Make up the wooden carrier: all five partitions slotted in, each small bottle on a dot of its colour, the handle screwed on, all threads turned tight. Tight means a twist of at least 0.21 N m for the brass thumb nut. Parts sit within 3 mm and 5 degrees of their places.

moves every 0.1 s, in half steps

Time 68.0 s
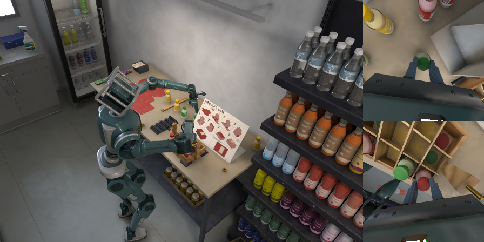C540 R522840580500600500600500491030e512760511 L543842686527596498493500400028e454776684

hold
hold
R500494500 L500494500
R500472500e493482496 L496468495
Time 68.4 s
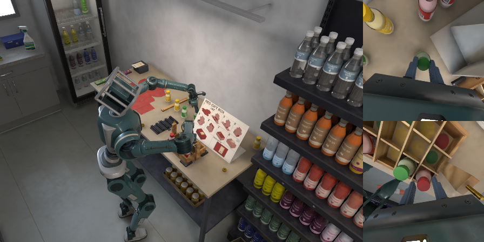C540 R522840580500600500600500491042e512760511 L543842686527596498493500400028e454776684

R503446495500504500506e486470487 L487436486e482456511
R511434469500514500500 L467422465e465438521
R524438440500524500500 L448426446
R533456420500532500500 L436440430
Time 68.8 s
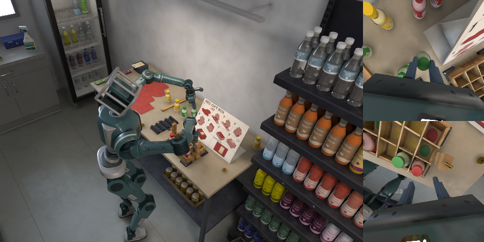C540 R524828574501600501598499482048e508754504 L537828680527596498493500400028e447765688

R535476412500536500500 L435454421
R537490413500538500500 L441468410500502500500
R535496416500538500500 L449474401
R535500416497538501500 L462480394
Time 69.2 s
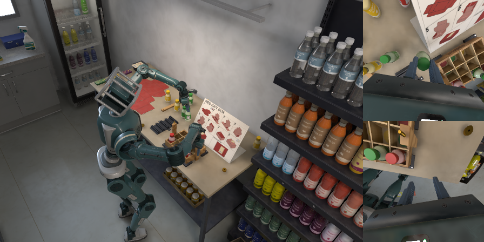C540 R532825554500600501588500453048e502757488 L523820659528596498492500400028e440756691

R534502413497536501500 L474484390499502502500e517466471
R537506408500536500500e471532442 L489492387
R539506409500534500500 L502498385
R531508423498526499500 L515504386498502499500
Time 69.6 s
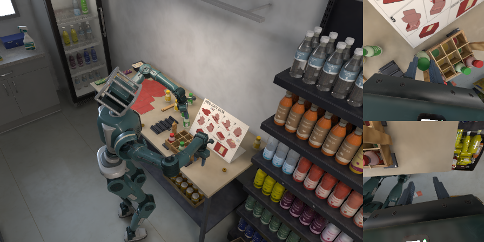C540 R539826537500600501575501434048e496762476 L521818638527596498491500400028e446750683

R522506446498516499500 L522510395
R512504472500508500500 L520518419
L513520443
R500500500 L507514472
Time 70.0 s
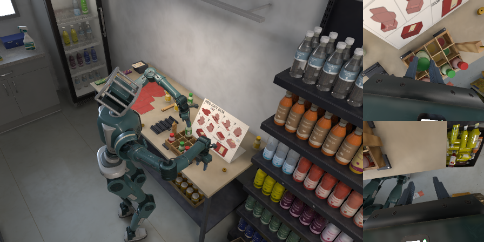C540 R542827530500600501570501429048e493765473 L524822619527596497491499400028e456751672

hold
hold
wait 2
L502512501
L502522501
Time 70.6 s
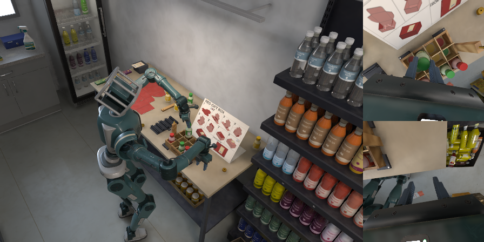C540 R542827530500600500570500429048e494765473 L525823619528596497491499400028e456752671

L503528499
L501526498
L500540500
L499554502
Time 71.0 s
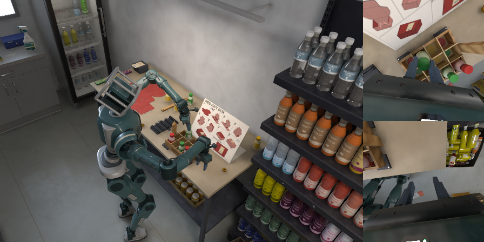C540 R541827530500600500570500429048e494765473 L525829619528596497491499400028e458755671

L499560502
L500554500e511518493
L500532500
L500510500
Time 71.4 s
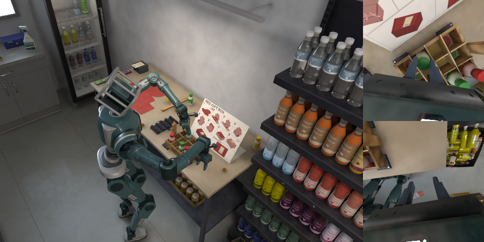C540 R541827530500600500570500429048e494765473 L525840619528596497491499400029e460759670

hold
hold
L500506500502500501514
hold
L500504500
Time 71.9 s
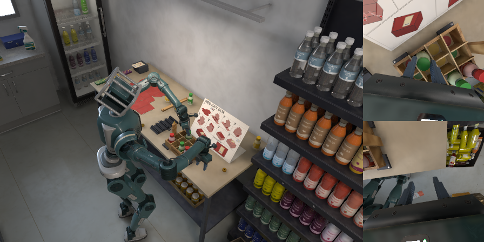C540 R541827530500600500570500429048e494765473 L525841619527596497491500400034e461759670

L500498500
L500494500
L500472500
L500446504499500502506
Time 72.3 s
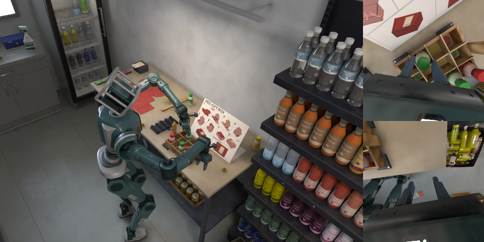C540 R542827530500600500570500429048e494765473 L525839619527596497491500400042e460758670

L492428525499502502500
L486426552500504504500
L480442578500506507500
L476460593500506507500
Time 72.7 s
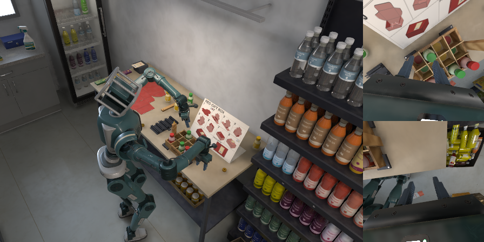C540 R541827530500600500570500429048e494765473 L523826627525597497489499401048e453753677

L474476600501506510500
L476484601501508510500
L475492603501508510500
L474498605501508510500e457508538
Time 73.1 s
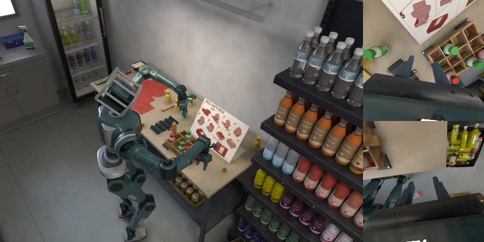C540 R541827530500600501570500429048e494765473 L518821648519598496483499401048e442755688

L474502605502508508500
L475502603502508508500
L474506605503506511500
L474508605503508511500
